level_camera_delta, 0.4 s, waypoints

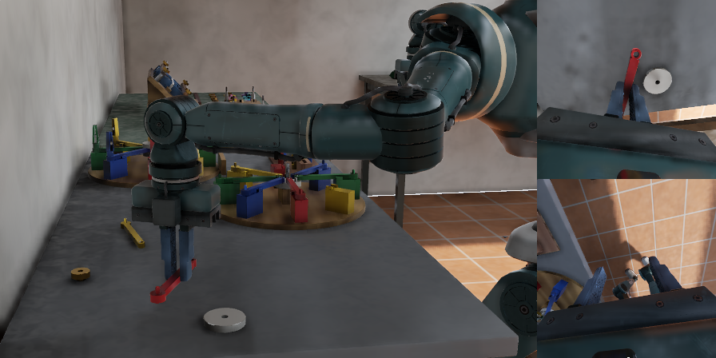R 370 248 1713, 0 100 1, 99 0 17, 69. L -123 355 895, 0 100 -1, 97 0 -25, 11. Base. Camera 427, 0 24 97, 100 0 0

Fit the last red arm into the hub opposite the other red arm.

R500500500 L516434571500544500489 B500500500
